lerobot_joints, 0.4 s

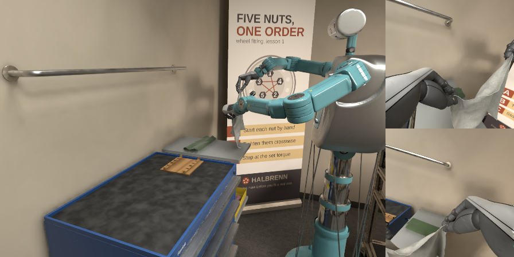R joints 102 32 -95 107 50 -64 105, 547 -41 1287, 23 41 -88, 97 -18 17, 0, tips 14 44 125, 22 50 125, 7 52 127. L joints 58 52 -68 99 71 -23 60, 543 126 1169, 6 -80 -60, -100 -1 -9, 0, tips 16 -40 125, 23 -52 126, 4 -45 123. Torso joints 490. Base. Camera 181 1424 1439, 40 -88 -24, -91 -42 -1
{"right_j1.pos": 102.0, "right_j2.pos": 32.0, "right_j3.pos": -94.6, "right_j4.pos": 106.7, "right_j5.pos": 49.8, "right_j6.pos": -64.1, "right_j7.pos": 104.6, "right_grip.pos": 0, "right_thumb_x.pos": 14.0, "right_thumb_y.pos": 44.3, "right_thumb_z.pos": 124.9, "right_index_x.pos": 22.3, "right_index_y.pos": 49.7, "right_index_z.pos": 125.5, "right_middle_x.pos": 7.1, "right_middle_y.pos": 52.4, "right_middle_z.pos": 127.2, "left_j1.pos": 58.4, "left_j2.pos": 51.9, "left_j3.pos": -68.5, "left_j4.pos": 99.1, "left_j5.pos": 70.9, "left_j6.pos": -23.1, "left_j7.pos": 59.9, "left_grip.pos": 0, "left_thumb_x.pos": 15.5, "left_thumb_y.pos": -40.3, "left_thumb_z.pos": 124.9, "left_index_x.pos": 22.5, "left_index_y.pos": -52.0, "left_index_z.pos": 126.2, "left_middle_x.pos": 3.8, "left_middle_y.pos": -45.0, "left_middle_z.pos": 123.4, "t1.pos": 490.0, "forward.pos": 0.0, "left.pos": 0.0, "turn_left.pos": 0.0}

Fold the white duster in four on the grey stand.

{"right_j1.pos": 99.5, "right_j2.pos": 35.2, "right_j3.pos": -95.0, "right_j4.pos": 107.7, "right_j5.pos": 49.5, "right_j6.pos": -57.3, "right_j7.pos": 99.3, "right_grip.pos": 0, "right_thumb_x.pos": 18.4, "right_thumb_y.pos": 73.4, "right_thumb_z.pos": 111.5, "right_index_x.pos": 18.4, "right_index_y.pos": 29.9, "right_index_z.pos": 115.5, "right_middle_x.pos": 4.8, "right_middle_y.pos": 40.7, "right_middle_z.pos": 120.6, "left_j1.pos": 63.7, "left_j2.pos": 52.9, "left_j3.pos": -67.5, "left_j4.pos": 105.9, "left_j5.pos": 56.9, "left_j6.pos": -39.8, "left_j7.pos": 68.4, "left_grip.pos": 0, "left_thumb_x.pos": 18.2, "left_thumb_y.pos": -69.7, "left_thumb_z.pos": 111.6, "left_index_x.pos": 18.4, "left_index_y.pos": -30.0, "left_index_z.pos": 115.9, "left_middle_x.pos": 4.7, "left_middle_y.pos": -39.7, "left_middle_z.pos": 120.5, "t1.pos": 490.0, "forward.pos": 0.0, "left.pos": 0.0, "turn_left.pos": 0.0}
